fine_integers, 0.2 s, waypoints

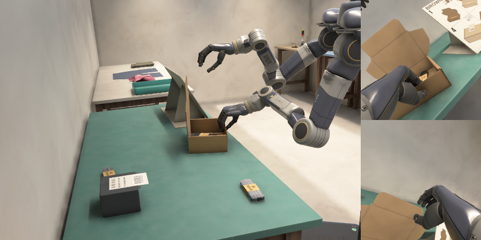R 598 1 330, 59 16 -79, 80 1 60, 26, tips 15 26 124, 21 67 125, 4 67 125, -12 68 122, -27 70 109. L 531 -24 52, 41 -2 -91, -91 -14 -40, 0, tips 15 -37 124, 20 -51 125, 4 -51 123, -12 -49 122, -27 -54 109. Base. Camera 334 1348 533, 27 -92 -30, -96 -26 -7
59752,145,32984,18404,19623,7804,2633,1480,2610,12432,2118,6747,12527,414,6739,12549,-1220,6803,12166,-2743,6980,10948,53065,-2427,5194,-21438,18683,-4756,0,1542,-3705,12408,1958,-5069,12525,368,-5077,12312,-1201,-4924,12182,-2711,-5373,10901,0,0,0

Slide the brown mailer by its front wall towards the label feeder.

60848,866,33018,18392,19607,7827,2622,1492,2577,12439,2115,6731,12505,412,6732,12552,-1222,6796,12169,-2702,7024,10945,51379,-349,5234,-20848,19489,-4890,0,1823,-6036,11466,1950,-3942,12040,396,-4785,12147,-1123,-4467,11944,-2690,-5339,10892,12,-13,-2
